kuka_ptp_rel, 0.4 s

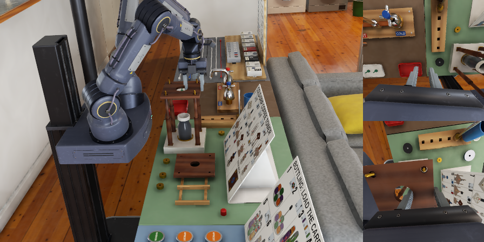R joints -29 44 24 96 -34 64 -18, 362 87 262, 0 0 -100, 100 -3 0, 53. L joints 22 11 5 119 -28 47 -7, 352 334 222, -1 0 -100, -14 -99 0, 27. Torso joints 585. Base. Camera 474 -1479 933, -10 88 -46, 99 7 -7

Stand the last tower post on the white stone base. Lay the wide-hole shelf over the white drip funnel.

R: PTP_REL {A1 0.05, A2 2.58, A3 -1.55, A4 1.83, A5 -1.88, A6 -4.26, A7 1.33}
R: GRIP(42.6)
